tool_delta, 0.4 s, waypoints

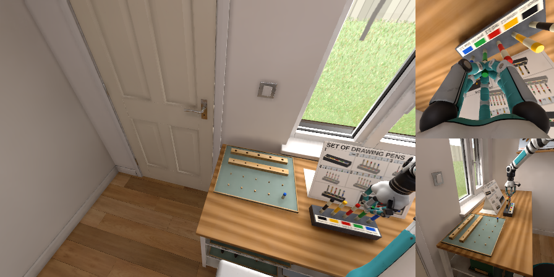R 660 692 334, 0 100 0, 14 0 99, 9, tips 0 -12 146, 12 -3 147, 8 10 146, -7 10 146, -11 -4 147. Base. Camera 845, 0 68 73, 100 0 0

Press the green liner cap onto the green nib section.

R500500512500500500491t500509495i483506489m490487491r509489492l516505490 B500500500
